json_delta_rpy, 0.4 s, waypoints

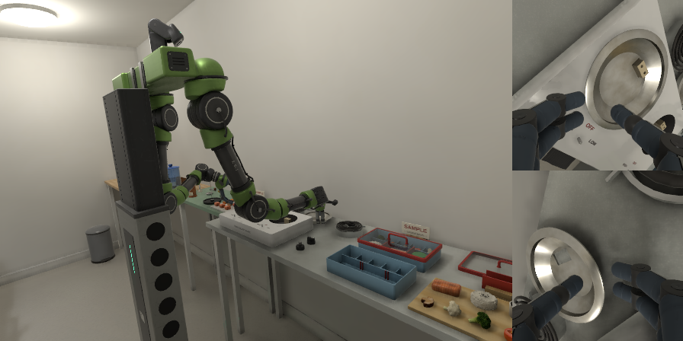R 684 -160 911, 40 30 -87, -69 -53 -50, 29, tips 0 -24 146, 12 23 146, -12 23 146. L 438 238 999, 33 -33 -89, 66 -59 46, 26, tips 0 22 146, 12 -21 147, -12 -21 147. Base. Camera -402 -1064 1429, 60 78 -18, 78 -62 -9

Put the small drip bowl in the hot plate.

{"right": {"position": {"x": 4.4, "y": 11.9, "z": 6.0}, "rotation": {"roll": -0.1, "pitch": -0.3, "yaw": 10.2}, "thumb": {"thumb_x": 0.0, "thumb_y": -0.1, "thumb_z": -0.6}, "index": {"index_x": 0.0, "index_y": 0.3, "index_z": 0.1}, "middle": {"middle_x": 0.0, "middle_y": 0.3, "middle_z": 0.1}}, "left": {"position": {"x": -0.8, "y": -0.1, "z": 0.4}, "thumb": {"thumb_x": 0.0, "thumb_y": 0.6, "thumb_z": -0.6}, "index": {"index_x": 0.0, "index_y": -0.4, "index_z": 0.1}, "middle": {"middle_x": 0.0, "middle_y": -0.4, "middle_z": 0.0}}, "base": {"forward": 0.1, "left": 0.4, "turn_left": 0.0}}
